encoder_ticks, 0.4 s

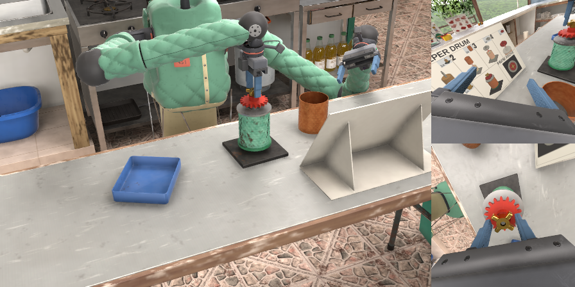R joints 104 17 -81 98 -76 101 -15, 683 121 227, 0 0 -100, 99 15 0, 50. L joints 16 51 24 125 -98 71 -32, 665 478 224, 80 -51 -30, -59 -68 -43, 110. Torso joints 456. Camera 2121 -261 919, -85 15 -51, 20 98 -5
3226,2239,1131,3161,1189,3199,1875,50,2233,2626,2319,3473,929,2857,1679,110,456

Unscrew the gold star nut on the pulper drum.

3230,2241,1130,3166,1194,3196,1868,61,2233,2626,2319,3473,930,2857,1679,110,456
